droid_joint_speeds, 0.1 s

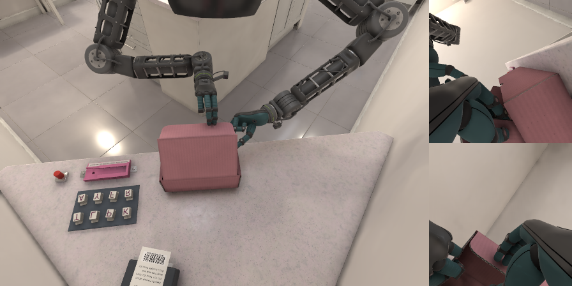R joints 37 30 -87 123 -49 -83 86, 451 6 161, 77 9 -63, 63 8 77, 36, tips 15 21 124, 23 71 125, 7 72 125, -10 40 66. L joints 59 59 -102 111 66 22 -93, 503 84 113, 92 -38 -13, 38 93 0, 0, tips 15 -40 123, 25 -54 125, 6 -55 125, -10 -43 56. Torso joints 387. Base. Camera 870 33 666, -55 -2 -83, -4 100 0

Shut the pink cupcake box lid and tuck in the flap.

[-0.01, -0.01, 0.01, -0.12, -0.02, 0.07, 0.08, 0.65, 0.000, 0.000, 0.000, 0.000, 0.000, 0.000, 0.000, 0.000, 0.000, 0.000, 0.000, 0.000, 0.00, 0.00, 0.00, 0.00, -0.01, 0.00, 0.01, 1.00, 0.000, 0.000, 0.000, 0.000, 0.000, 0.000, 0.000, 0.000, 0.000, 0.000, 0.000, 0.000, 0.000, 0.000, 0.000, 0.00]
